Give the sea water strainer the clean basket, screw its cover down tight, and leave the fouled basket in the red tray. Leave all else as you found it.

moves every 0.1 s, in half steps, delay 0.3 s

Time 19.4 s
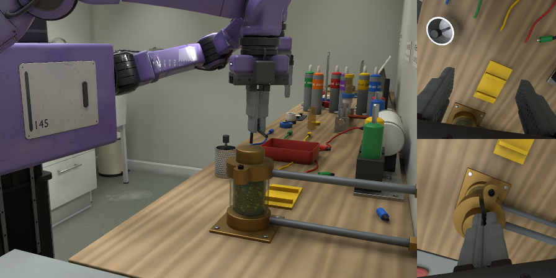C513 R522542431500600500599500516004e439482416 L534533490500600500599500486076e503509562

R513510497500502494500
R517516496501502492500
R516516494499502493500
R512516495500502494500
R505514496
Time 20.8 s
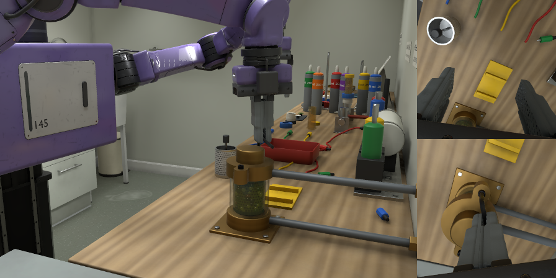C513 R524546430505600501599495514004e440482415 L534533490500600500599500486076e503509562

R527500519500360500500
R528500526500342497500
R523500533500334497500
R517500538502332499500
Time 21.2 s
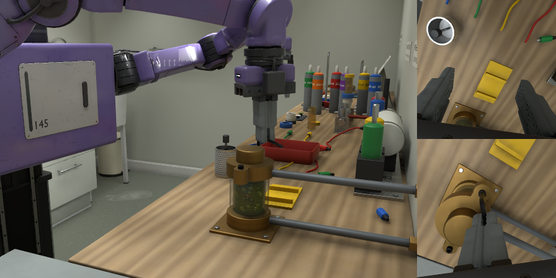C513 R526546430504600502592496539004e441485415 L534533490500600500599500486076e503509562

R507500542502330499500e528560526
R499500541501330502500e520554525
R490500540501330502500e513542515
R481500536501332502500e508524503
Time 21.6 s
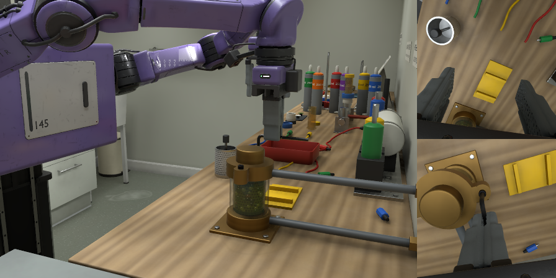C513 R530546434502600504534496594004e446494417 L534533490500600501599500486076e503509562

R474500531503332500500e504508486
R469500525503332500500
R463500519501330502500
R460500509501330502500
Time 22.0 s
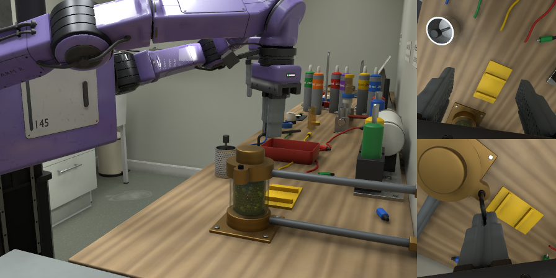C513 R529546440498600503450496586004e449501420 L534533490500600500599500486076e503508562

R459500501501332502500
R461500492501332502500
R461500483500332503500e489508435
R466500476498332501500e493520434
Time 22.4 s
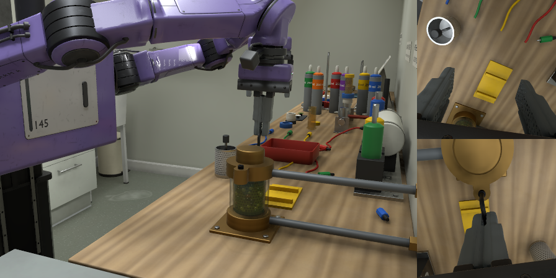C513 R525546444496600501401496516004e448499415 L534533490500600500599500486076e503509562

R471500470498332501500e493532434
R480500465498332501500e496542440
R487500461500336503500
R495500464498354501500
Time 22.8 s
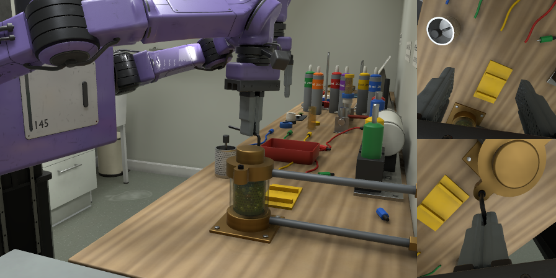C513 R519546442497600497424496435004e447499405 L534533490500600500599500486076e503509562

R501498470498380501500
R501494480498420501500
R501488489498458501500
R499486498500502500500
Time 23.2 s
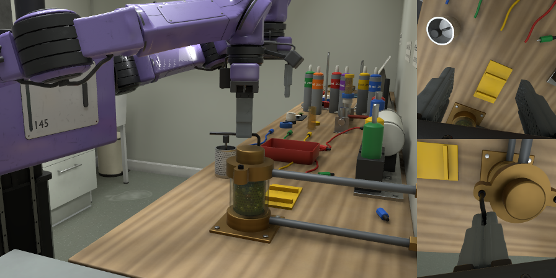C513 R517546437500600496499496400004e446505397 L534533490500600500599500486076e503509562

R497488508500538500500e501486510
R496494520500582500500e500474518
R499498530500616500500e501466531
R506500534500640500500e503460543
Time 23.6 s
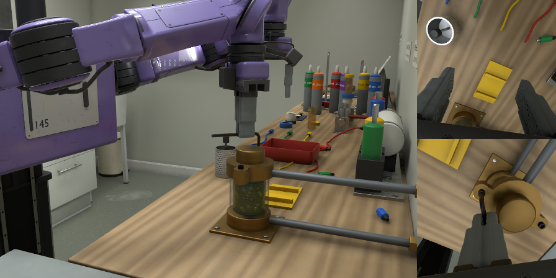C513 R517545435501600496531496405004e446507395 L534533490500600500599500486076e503509562

R512498535500652500500e502460551
R518498532500658500500e505466557
R524498527500660500500e506472561
R530498522499660498500e509486562
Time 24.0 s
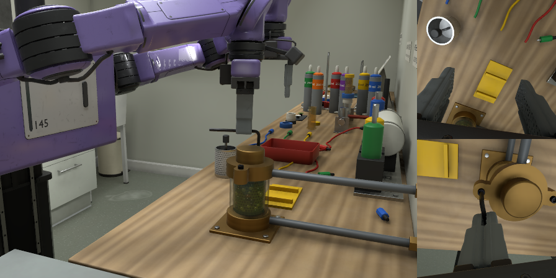C513 R517544438499600496482495402004e446503399 L534533490500600501599500486076e503509562

R533498516499660498500e510496563
R536498508499660498500e510504560
R537500503500660500500e509510559
R536498493500660500500e509514553
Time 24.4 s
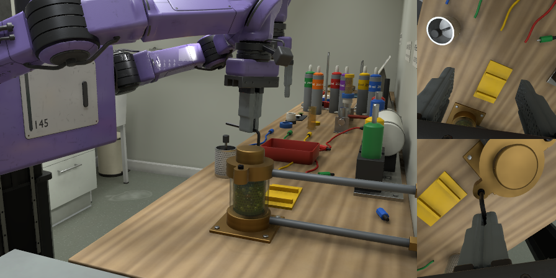C513 R520544443495600498416495446004e447498408 L534533490500600501599500486076e503509562

R534498487500660500500e508520543
R530498479500660500500e508520527
R527500474500660500500e503520513
R519500467500660500500e501506489
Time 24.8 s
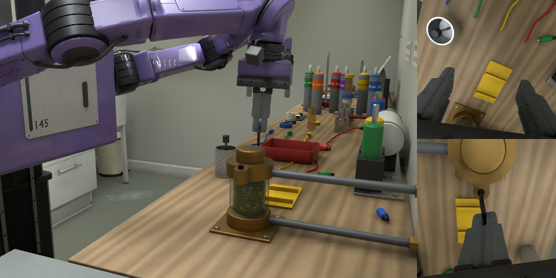C513 R525544444495600502403495525004e448499417 L534533490500600500599500486076e503509562

R514500464500660500500e496492471
R505500464500660500500e487474455
R498498462500660500500e482462449
R490500464500660500500e475452447
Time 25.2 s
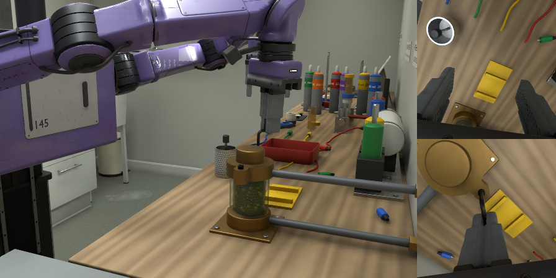C513 R529544440498600505453495588004e449502420 L534533490500600500599500486076e503509562

R481500466500660500500e471446451
R474500470500660500500e467440459
R469500477500660500500e465438472
R466500482500660500500e464438486
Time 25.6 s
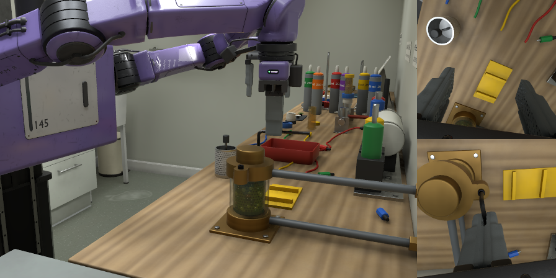C513 R530544435502600504534495594004e447498413 L534533490500600500599500486076e503509562

R464500489500656500500
R469502495500630500500
R476502497502598499500
R486504499502560499500
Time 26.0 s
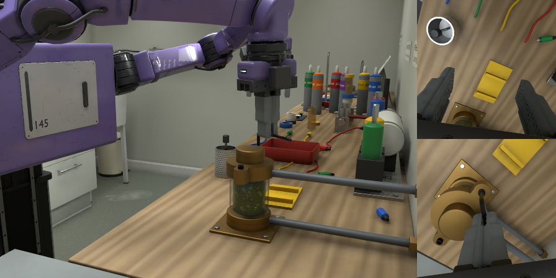C513 R526544431505600501592495539004e442489408 L534533490500600500599500486076e503509562

R492506499
R497508500
R498510501
hold
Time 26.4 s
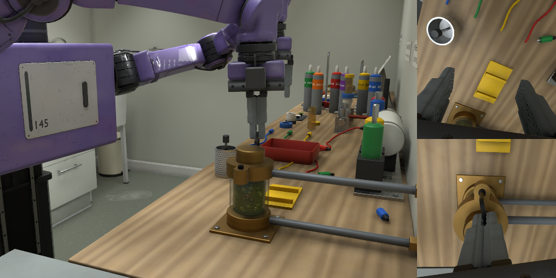C513 R522544430505600499598495481004e438482410 L534533490500600500599500486076e503509562

hold
hold
R507500499500466500500
R517500498498430501500
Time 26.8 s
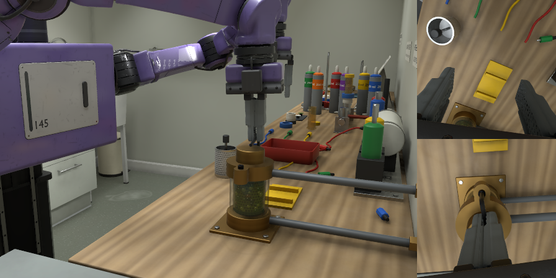C513 R522546430505600499597495475004e438481410 L534533490500600500599500486076e503509562

R527500500498388501500
R534500505500362500500
R535500512502346499500
R534500521502338499500
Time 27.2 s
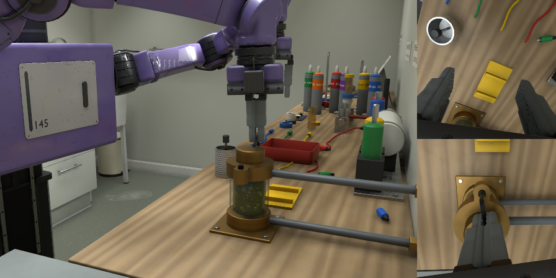C513 R522546430505600499599495487004e439482409 L534533490500600500599500486076e503509562

R529500528502336499500e535566522
R523500533502334499500e533566535
R514500538502334499500e530558540
R506502540502334499500
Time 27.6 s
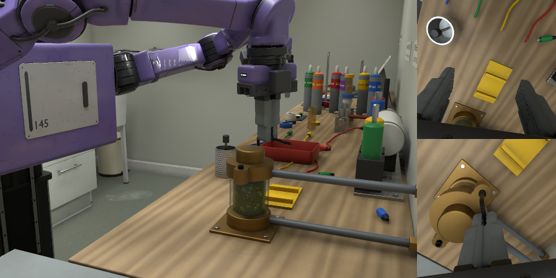C513 R527546431504600502582496558004e444491410 L534533490500600501599500486076e503509562

R497502540502334499500
R489502539500334500500
R481502536501332502500
R474502531501332502500
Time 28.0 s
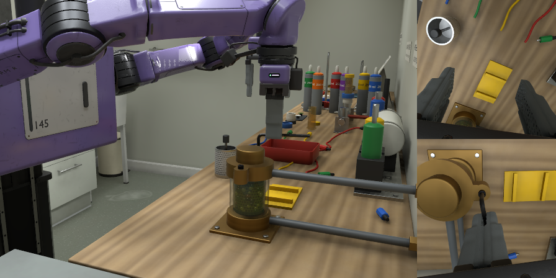C513 R530545436501600504509496599004e448500415 L534533490500600501599500486076e503509562

R469502525501332502500e497500476
R463500519501332502500e496498459
R460500509501332502500e495502446
R459500501501334502500e494506439
